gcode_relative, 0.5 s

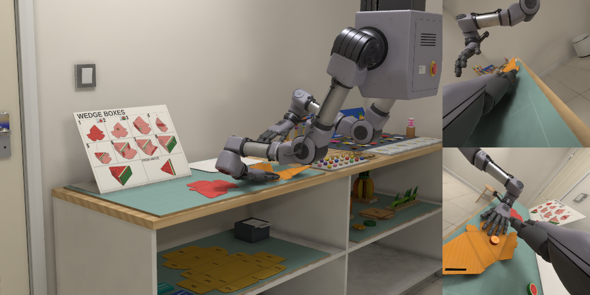R 542 -146 885, 5 16 -99, 26 95 17, 31, tips 66 95 79, 30 138 102, 5 144 110, -19 131 110, -41 109 96. L 477 47 762, -5 -37 -93, 3 93 -37, 29, tips 56 -104 74, 30 -143 97, 5 -153 103, -20 -144 98, -44 -122 85. Base. Camera -736 1781 1297, 62 -77 -17, -78 -63 0

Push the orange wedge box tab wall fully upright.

T1 G91 G1 X0.0 Y0.0 Z0.0 A0.0 B0.0 C0.0 S0.0
T1 M100 (thumb) -19.7 -20.8 18.3
T1 M100 (index) -2.3 -25.0 19.2
T1 M100 (middle) 0.0 -109.1 -30.1
T1 M100 (ring) 8.2 -101.1 -20.7
T1 M100 (little) 15.9 -76.4 -3.2
T2 G91 G1 X0.0 Y0.0 Z0.0 A0.0 B0.0 C0.0 S26.8
T2 M100 (middle) 0.0 -0.7 -0.9
T2 M100 (ring) 0.0 -1.0 -0.5
